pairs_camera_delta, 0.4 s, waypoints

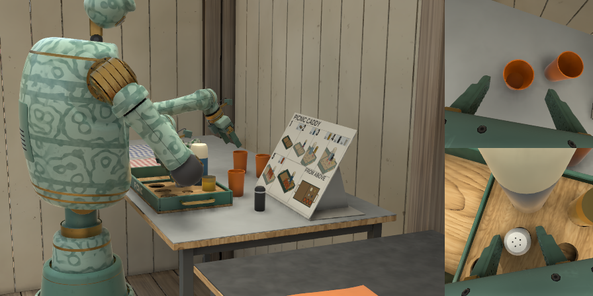R -140 105 2069, 26 82 51, 80 12 -59, 52. L 39 -23 2405, 50 76 41, 45 17 -88, 85. Base. Camera 556, 0 -98 -19

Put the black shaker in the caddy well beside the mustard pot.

R: position x=-3 y=-27 z=-9 | L: position x=+0 y=+0 z=+0 rotation rx=+0.0 ry=+0.1 rz=+0.1 | base forward=+0 left=+0 turn_left=+0.0
